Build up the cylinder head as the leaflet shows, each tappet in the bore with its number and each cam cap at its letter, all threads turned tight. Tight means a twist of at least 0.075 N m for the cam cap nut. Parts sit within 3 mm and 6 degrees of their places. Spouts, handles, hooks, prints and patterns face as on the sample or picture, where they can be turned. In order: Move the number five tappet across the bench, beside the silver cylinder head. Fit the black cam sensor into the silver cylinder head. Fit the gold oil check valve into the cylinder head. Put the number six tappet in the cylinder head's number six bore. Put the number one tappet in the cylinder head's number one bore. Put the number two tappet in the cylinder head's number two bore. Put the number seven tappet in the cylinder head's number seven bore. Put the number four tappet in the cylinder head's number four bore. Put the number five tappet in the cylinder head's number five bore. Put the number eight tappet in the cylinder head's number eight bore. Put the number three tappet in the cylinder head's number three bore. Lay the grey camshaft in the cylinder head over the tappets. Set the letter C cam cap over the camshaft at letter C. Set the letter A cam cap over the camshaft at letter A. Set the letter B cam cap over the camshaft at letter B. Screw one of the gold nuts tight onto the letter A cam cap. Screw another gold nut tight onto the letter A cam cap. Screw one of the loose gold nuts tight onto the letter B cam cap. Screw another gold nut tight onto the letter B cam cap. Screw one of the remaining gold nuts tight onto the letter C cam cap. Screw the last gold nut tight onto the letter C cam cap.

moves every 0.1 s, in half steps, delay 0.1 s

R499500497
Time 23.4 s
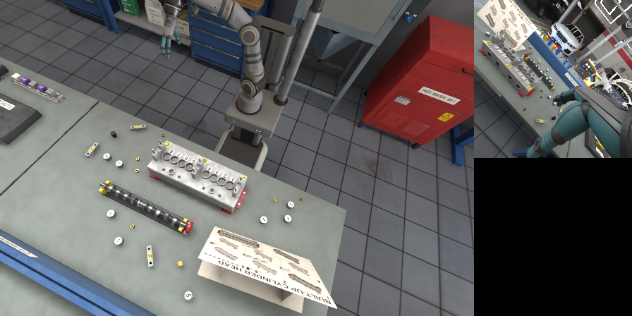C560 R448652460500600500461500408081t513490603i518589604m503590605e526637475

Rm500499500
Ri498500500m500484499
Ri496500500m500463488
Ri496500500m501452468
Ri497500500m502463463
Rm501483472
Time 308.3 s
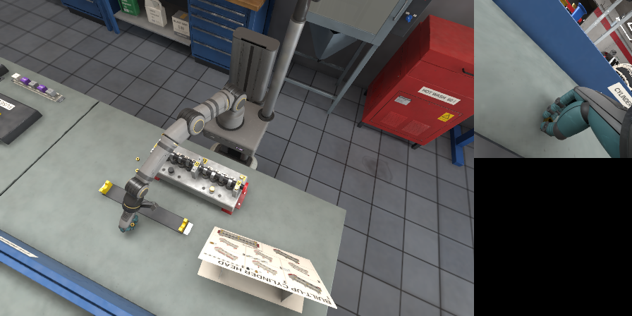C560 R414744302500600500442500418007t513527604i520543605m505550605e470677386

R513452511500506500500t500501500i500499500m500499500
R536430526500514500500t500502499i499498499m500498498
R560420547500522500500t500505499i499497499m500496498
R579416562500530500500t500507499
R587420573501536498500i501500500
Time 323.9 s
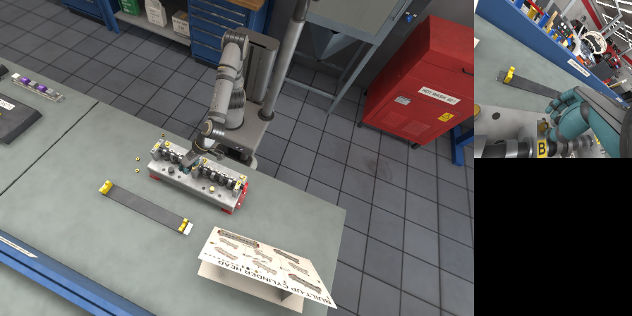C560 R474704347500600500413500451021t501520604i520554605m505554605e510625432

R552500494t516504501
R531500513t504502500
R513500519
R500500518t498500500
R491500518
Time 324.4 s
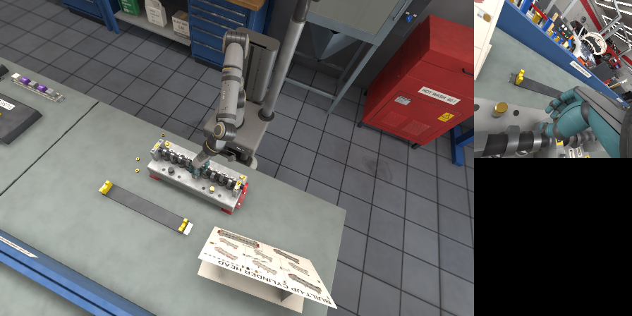C560 R481705347500600500413500451018t514524605i520554605m505554605e510625433

R485500517
R481500515
R478500514
R475500515m499501501
R472500516
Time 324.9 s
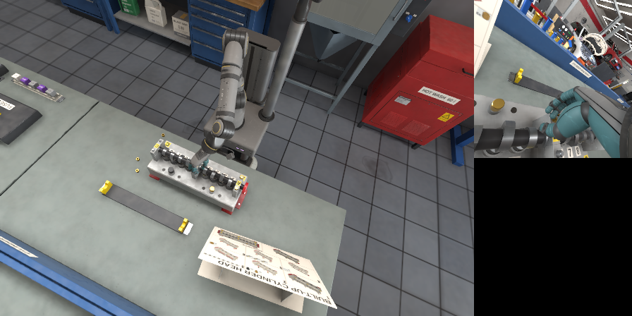C560 R480704349500600499414500450017t513524605i520554605m507552604e509625437

R472500513m499503501
R470500512
R468500511m498506502
R468500511m498508502
Rm497510503
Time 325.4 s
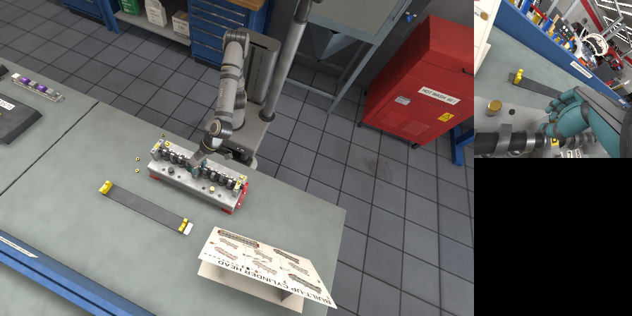C560 R477704348500600499414500450017t513524605i520554605m507552605e509625436

Rm496507501
Rm498500500
Rm501497499
hold
hold
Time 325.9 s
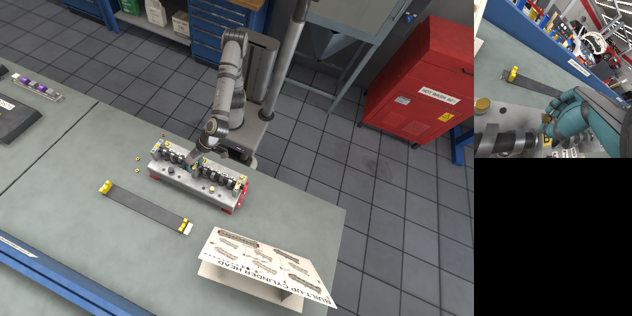C560 R475705350500600500413500451019t513524605i520554605m505556606e509625436

hold
R499498497m500499500
hold
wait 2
R500500487
R500498473
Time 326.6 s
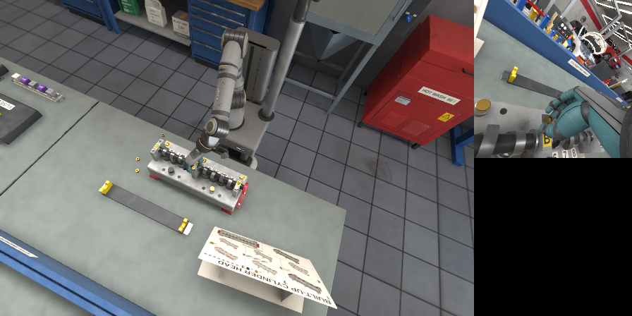C560 R475704350500600500413500451018t513524605i520554605m505555605e509625436

R504494473
R505486485
R501480507
R493478523e484500534
R486480533
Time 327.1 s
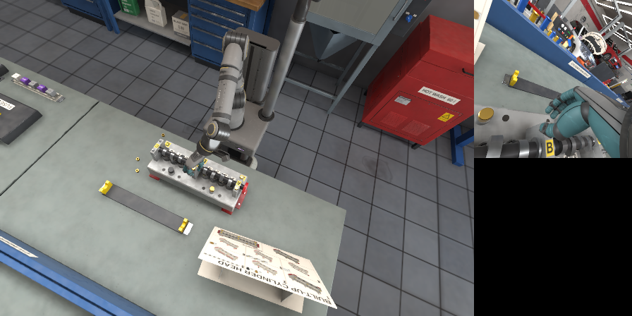C560 R476702347500600500413500451018t513524605i520554605m505555605e509625435

R484486534
R488492525
hold
hold
hold
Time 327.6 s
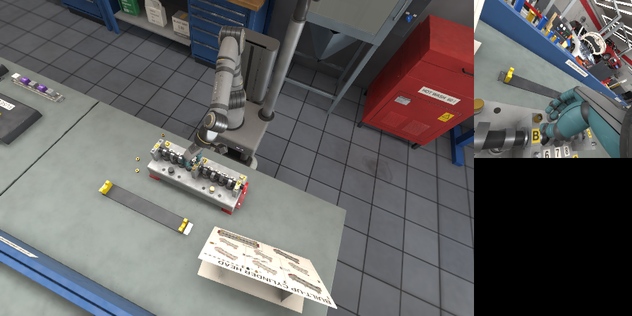C560 R473700353500600500413500451018t513524605i520554605m505555605e506626441

R492504507
R487510514
R484516519
R486518515
R491520509
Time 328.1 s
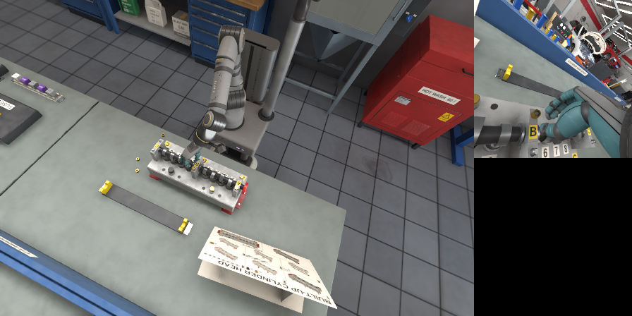C560 R472701355500600500413500451018t513524605i520554605m505555605e506626442

R494518499
R491512478
R491506454
R508502437
R532500438
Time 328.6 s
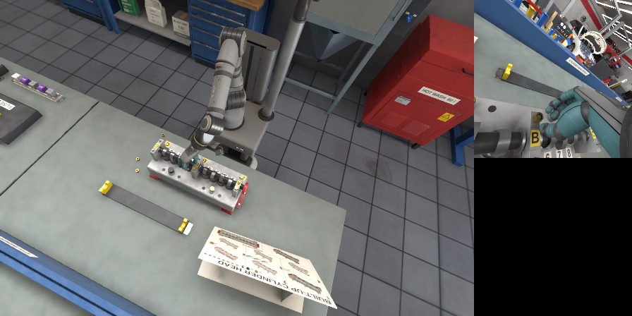C560 R470704350500600501413500451019t510523605i520554605m505555605e508625435

R554500457
R562500477t513503501
R549502499t510505500
R531500515t502502500
R515498520
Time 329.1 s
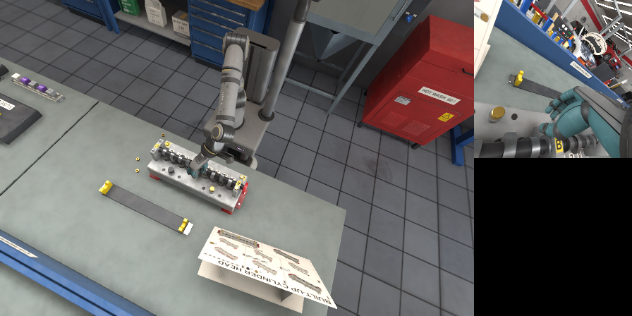C560 R481705346500600500413500451018t514524605i520554605m505555605e509625432

R502500519t499500500
R493500519
R485500517
R481500515
R478500514
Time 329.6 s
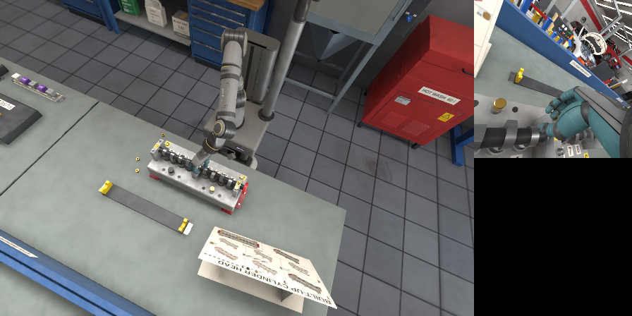C560 R480704349500600500413500450018t513524605i520554605m506554605e508625436

R476500513
R473500514
R472500511m499503500
R471500510m498504501
R471500510m498506501
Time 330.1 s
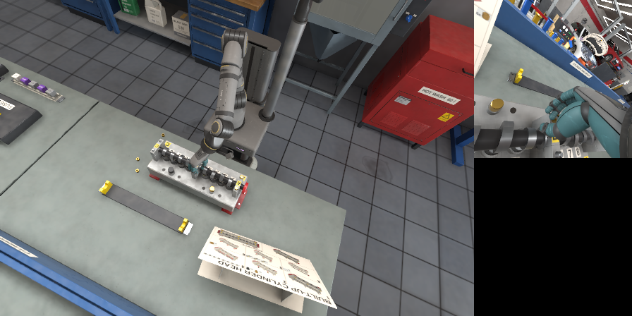C560 R479705349500600499414500449015t513524605i520554605m507550604e508625437

R469498509m498508502
Rm498510503
Rm497512503
Rm497513503
Rm496505501
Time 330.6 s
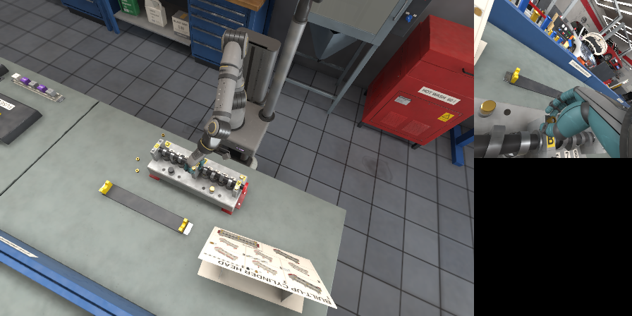C560 R475704350500600500413500451020t513524605i520554605m504559606e508625436

Rm500498500
Rm502495499
Rm502495499
R498500499m501497499
R499500497
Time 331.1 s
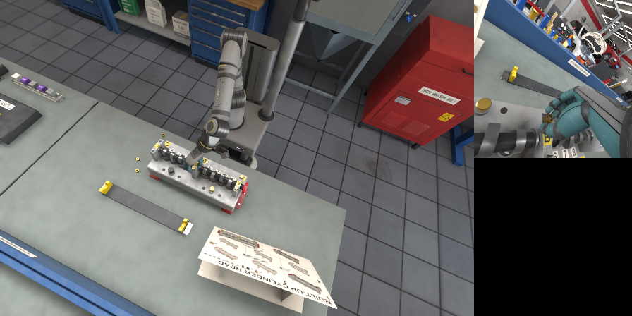C560 R475704350500600500413500451018t513524605i520554605m505556605e508625436

Rm500499500
hold
hold
R498500486
R498498472
R502492472
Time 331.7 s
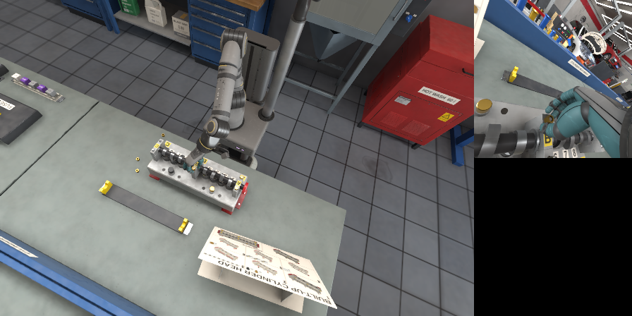C560 R475704349500600500413500451018t513524605i520554605m505555605e509625434

R503486484
R501480507
R493478523
R486480533
R484484534
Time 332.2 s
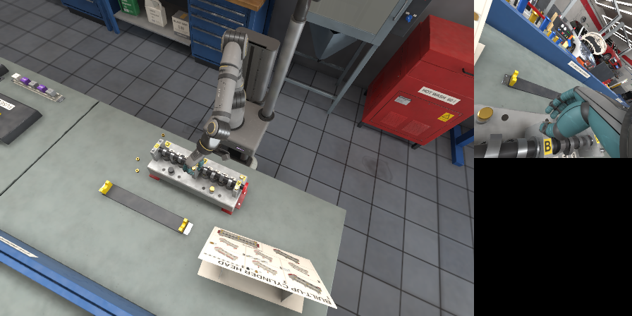C560 R475701348500600500413500451018t513524605i520554605m505555605e508625437

R488492525
hold
hold
hold
hold
hold
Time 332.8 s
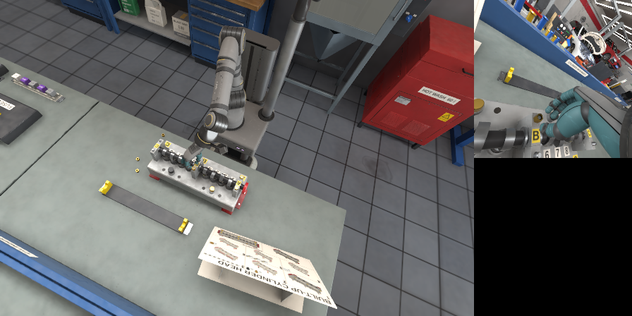C560 R474700352500600500413500451018t513524605i520554605m505555605e507626440

hold
R497498501
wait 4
R492506507
R487510514
R484516519
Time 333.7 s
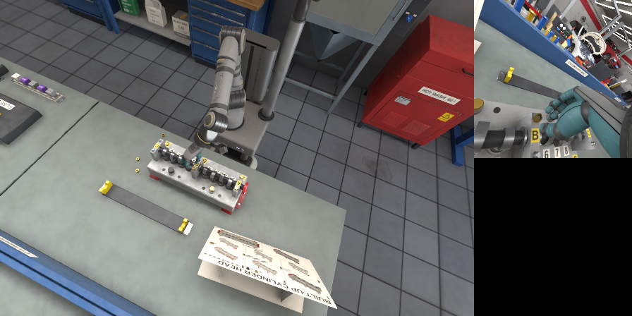C560 R473700353500600500413500451018t513524605i520554605m505555605e507626441

R486520515
R490520511
R493518501
R493512477
R491506454
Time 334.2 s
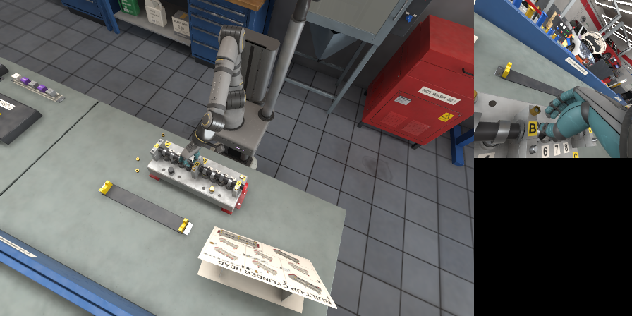C560 R471704356500600500413500451018t513524605i520554605m505555605e507626440

R508502437
R531500440
R549498464
R555498491t512502501
R530500530t511505500
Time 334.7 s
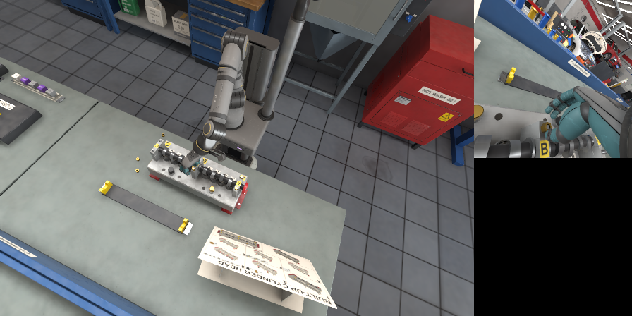C560 R475704346500600500413500451021t509521605i520554605m505555605e509625432

R498500559t503502500e475504566
R465500559t500501500
R441502549t498500500
R438502519m495490497
R464500474m499495499
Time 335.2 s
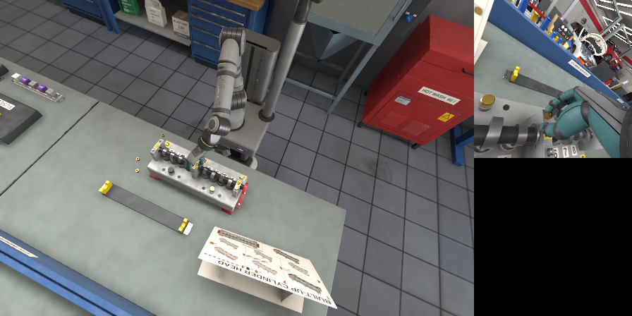C560 R474704353500600500413500450021t514524605i522558606m506558606e506626441

R503500439i499499500m500499500
R531502435
R551500458t503501500m500501500
R562500477t513502501
R552500498t514505500
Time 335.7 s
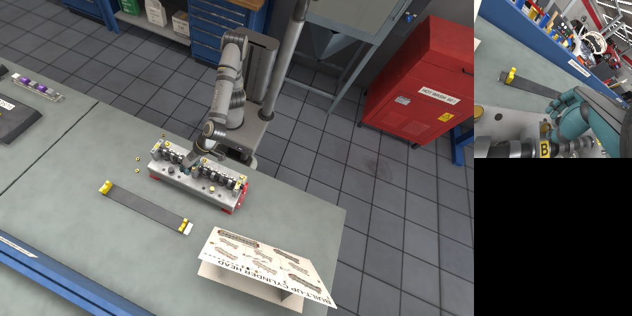C560 R475704346500600500413500451021t507521605i520555605m505554605e509625431

R532500516t504502500
R515500520t500501500
R504500520t498500500
R493500519
R485500517
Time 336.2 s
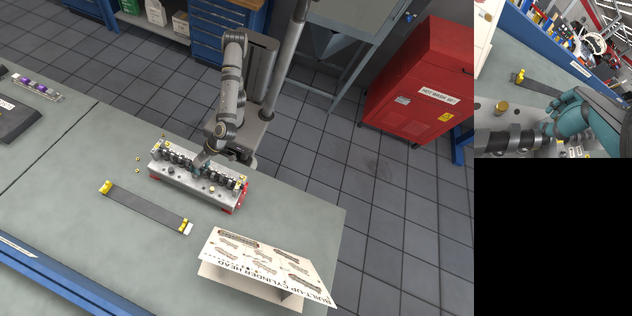C560 R482704348500600500413500451018t514524605i520555605m505555605e508625435

R481500515
R478500514
R475500515
R472502513m499503501
R472504511
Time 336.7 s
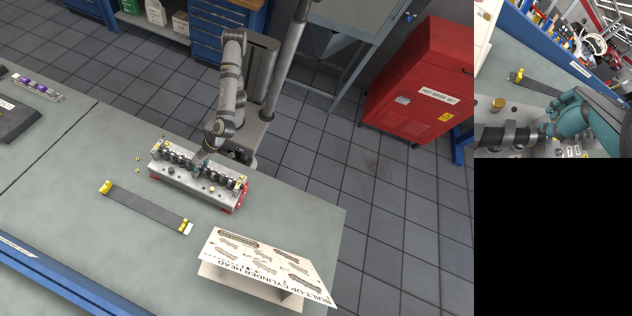C560 R480704350500600500413499450015t513524605i520555605m506548602e507626438

R473506505m500511504
R479506497m499515506
R481504493m500518507
R483504494m500521508
Rm500525509
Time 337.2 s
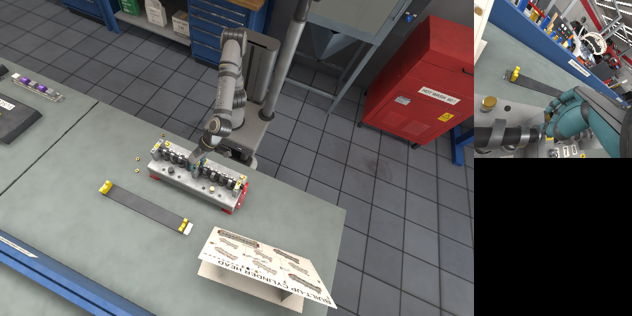C560 R477704351500600500413500451011t513524605i520554605m504542599e507626437

Rm500529510
Rm500532510
Rm500535510
R487502496m501538510
R492498498m501541509
R497494501m501543509
R497486501m502545507
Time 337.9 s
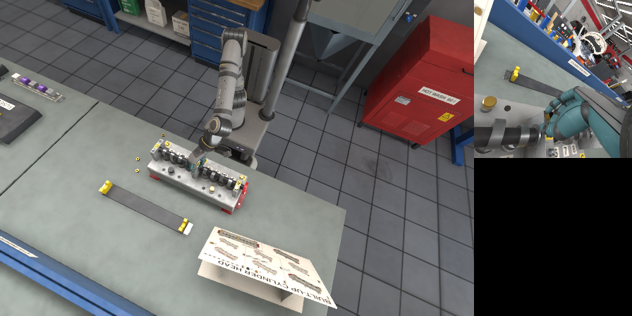C560 R478703351500600500413500451014t513524605i520556606m505545602e507626438

R491478500m502545506
R473476500m502542504
R464484505
R474490508m500484499
Rm499470498
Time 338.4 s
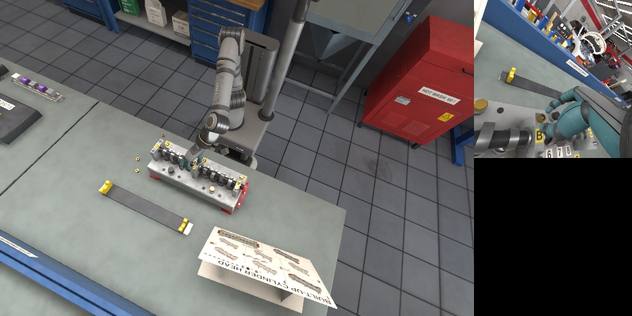C560 R474700352500600500413500451033t513524605i520555605m507584608e506626441

Rm499471497
Rm499484497
hold
R497502501
R492506507
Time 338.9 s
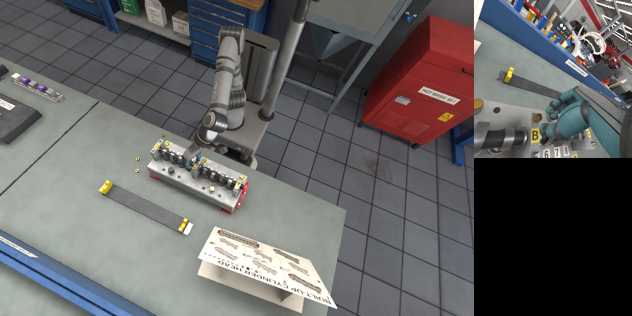C560 R473699353500600500413500451018t513524605i520555605m505555606e506626441

R487510514
R485516517
R486518515
R490520511
R493518501
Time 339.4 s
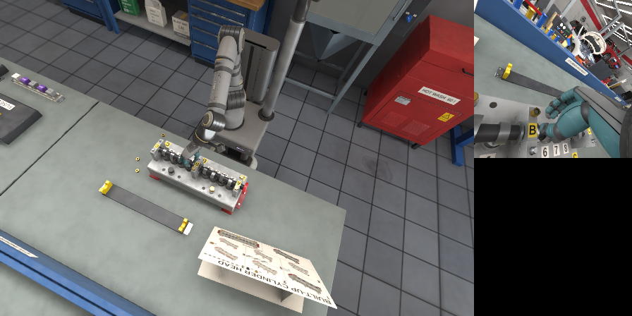C560 R471702356500600500413500451018t513524605i520555605m505555606e506626442

R493512479
R491506454
R508502437
R532500438
R549500464
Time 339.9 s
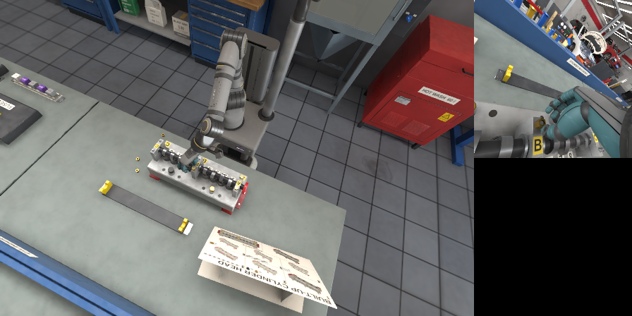C560 R471704349500600501413500451020t506522604i520555605m505555606e508625435

R555500491t512502501
R531500528t514505500
R498498559t504502500e471504566
R465498559t500501500
R441502549t498500500m498496498
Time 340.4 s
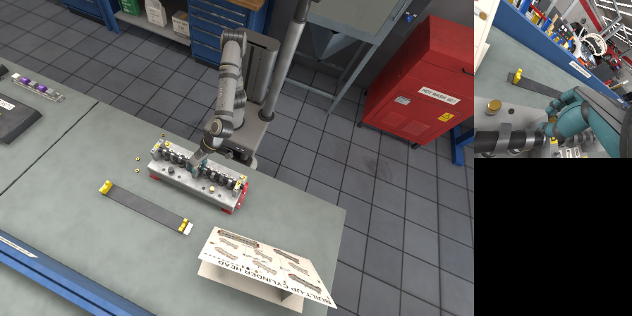C560 R477704351499600500413499450022t514524605i520555605m509563608e506626439

R443500512m496490497
R465500472
R503500439m500499500
R530502437m500501500
R551500458
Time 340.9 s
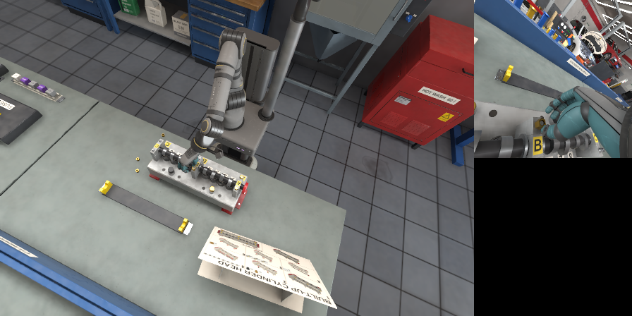C560 R471704348500600501413500451020t502522604i520555605m505554605e508625433

R562500477t512502501
R553500497t516505501
R531500513t504502500
R513498519t500501500
R500500518t498500500
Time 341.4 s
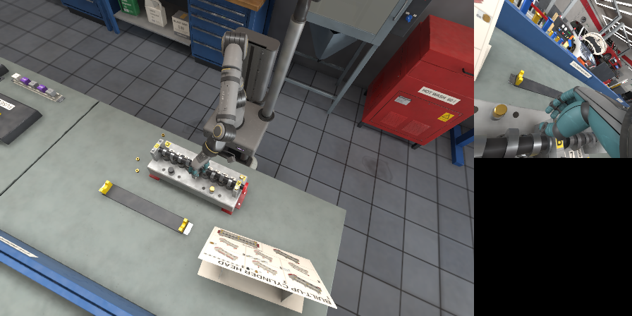C560 R481704347499600500413500451018t514524605i520555605m505555605e508625434

R491500518
R485500517
R481500515
R480500515
R475500515
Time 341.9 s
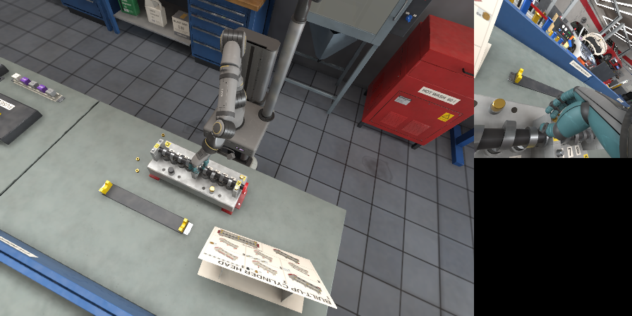C560 R480704349500600500413500450018t513524605i520555605m507554605e507626437

R473500514m499501501
R472500513
R471500510
R469500509m498505502
R469500509m498507502
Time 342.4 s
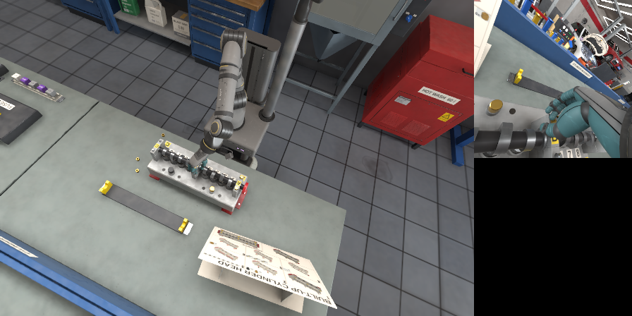C560 R478704348500600499414500449015t513524605i520555605m507548604e507626436

Rm497510503
Rm497512503
Rm497514504
Rm497516504
Rm496518504
R472498516m496519504
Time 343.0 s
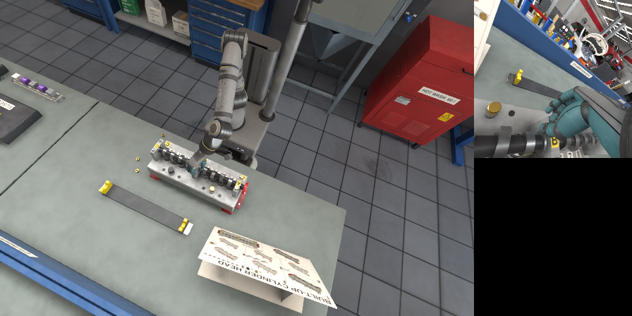C560 R478705348501600499414500450014t513524605i520555605m505547603e507625436

R473500505m496519504
R495496478m500501500
R510492469m503492499
R509486482m503490498
R499480506
